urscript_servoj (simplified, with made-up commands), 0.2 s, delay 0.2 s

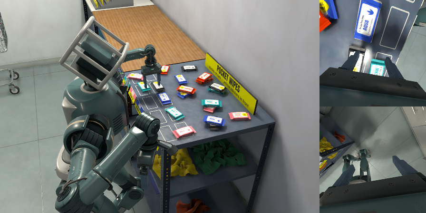R joints 146 81 -109 126 -59 114 -124, 278 -333 250, -1 0 -100, -9 -100 0, 110. L joints 117 121 -106 112 -91 99 -72, 225 538 57, 7 -14 -99, -90 -43 0, 73. Torso joints 350. Base. Camera 355 -1083 1065, -4 81 -58, 100 6 1
right: servoj([2.5478, 1.4053, -1.9004, 2.2035, -1.0380, 1.9832, -2.1613])
right: rq_move(0)
left: servoj([2.0382, 2.1202, -1.8493, 1.9502, -1.5921, 1.7231, -1.2569])
left: rq_move(85)
set_torso([0.350])
set_base([0.000, 0.000, 0.0000])

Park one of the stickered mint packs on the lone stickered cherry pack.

right: servoj([2.5461, 1.4064, -1.9017, 2.2043, -1.0407, 1.9817, -2.1626])
left: servoj([1.8939, 2.2306, -1.7311, 1.7463, -1.4705, 1.6952, -1.5477])
